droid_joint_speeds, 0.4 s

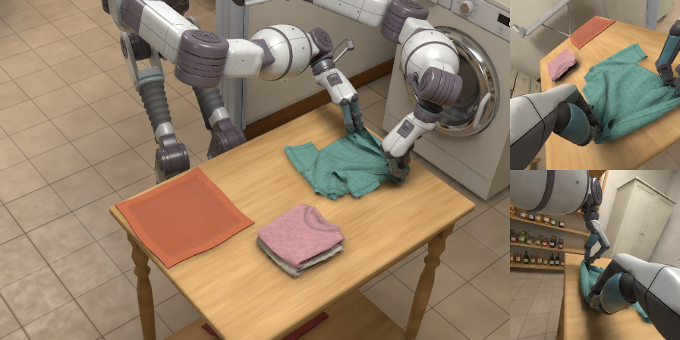R joints 133 0 -107 114 -143 98 -39, 637 260 838, 39 23 -89, 90 -30 31, 0, tips 20 52 153, 30 63 155, 4 59 153. L joints 112 44 -67 78 94 -87 -51, 838 269 843, -3 26 -97, -12 96 26, 0, tips 21 -51 153, 30 -61 154, 4 -58 153. Torso joints 282. Base. Camera 1913 -742 2073, -66 36 -66, 45 89 3

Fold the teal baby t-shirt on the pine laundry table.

[0.00, 0.00, 0.00, 0.00, 0.00, 0.00, 0.00, 1.00, 0.000, 0.000, 0.000, 0.000, 0.000, 0.000, 0.000, 0.000, 0.000, -0.01, 0.01, 0.02, 0.00, 0.02, 0.01, -0.03, 1.00, -0.002, 0.009, 0.006, 0.002, -0.009, 0.005, -0.002, -0.009, 0.004, 0.000, 0.000, 0.000, 0.000]
